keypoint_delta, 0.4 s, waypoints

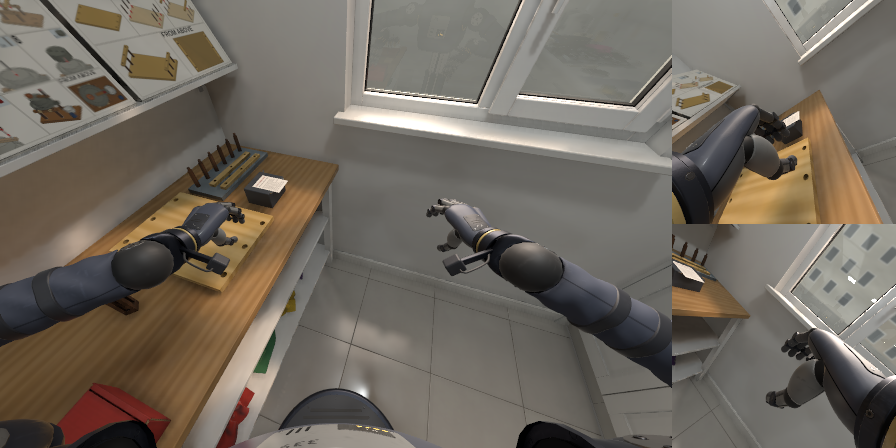R 246 423 362, -8 88 46, -15 -47 87, 70, tips 15 5 125, 21 89 125, 4 89 125, -12 90 121, -27 89 109. L -244 424 365, 8 88 46, -16 47 -87, 32, tips 15 -23 124, 21 -70 125, 4 -70 125, -13 -72 121, -28 -74 109. Base. Head 0 48. Camera 1473, 0 74 67, 100 0 0

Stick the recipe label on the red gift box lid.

R500500500501503497499498504t500501500i500500500m500500500r500500500l499502499 L500500500501498503499502496t500500500i500500500m500500500l500500500 B522498401 E501500
